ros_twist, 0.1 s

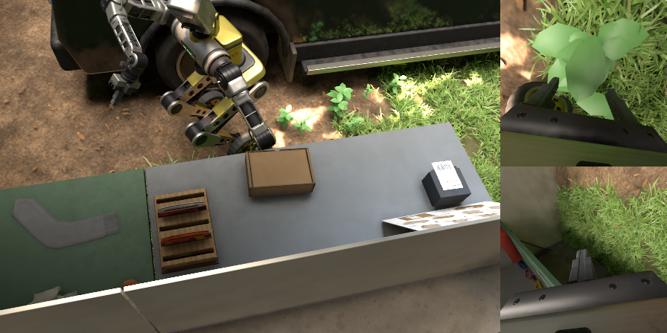R 492 36 774, 67 0 -74, -74 0 -67, 0. L -73 366 212, 0 0 -100, 89 46 0, 88. Base. Camera 737 1195 2146, -33 -38 -87, -81 59 5

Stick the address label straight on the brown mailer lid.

right_twist: {linear: {x: 0.000, y: 0.000, z: 0.000}, angular: {x: 0.00, y: 0.00, z: 0.00}}
right_gripper: {position: 0.000}
left_twist: {linear: {x: -0.002, y: -0.004, z: -0.024}, angular: {x: 0.00, y: 0.00, z: 0.00}}
left_gripper: {position: 0.088}
cmd_vel: {linear: {x: 0.000, y: 0.000}, angular: {z: 0.00}}
